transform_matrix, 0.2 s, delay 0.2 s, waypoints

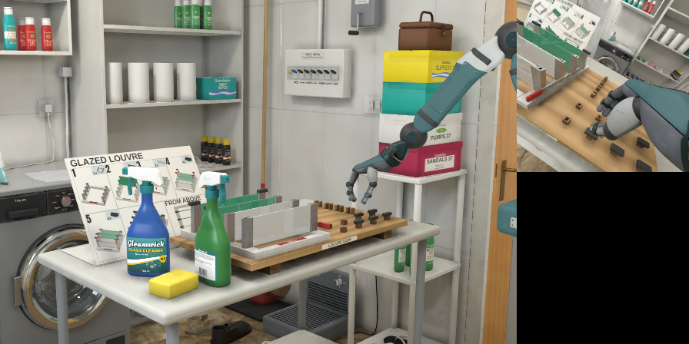R 283 -447 136, 31 -4 -95, 4 -100 5, 25, tips 15 27 124, 21 67 125, 4 67 125. Base. Camera 1762 654 520, -69 -71 -17, -72 70 1
matrix: 0.949 0.035 0.315 0.283 0.050 -0.998 -0.041 -0.447 0.312 0.055 -0.948 0.136; gripper: 0.025; thumb: 0.015 0.027 0.124; index: 0.021 0.067 0.125; middle: 0.004 0.067 0.125
base: 0.000 0.000 0.000

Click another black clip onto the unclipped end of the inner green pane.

matrix: 0.940 0.034 0.339 0.278 0.050 -0.998 -0.038 -0.446 0.337 0.053 -0.940 0.084; thumb: 0.015 0.026 0.124
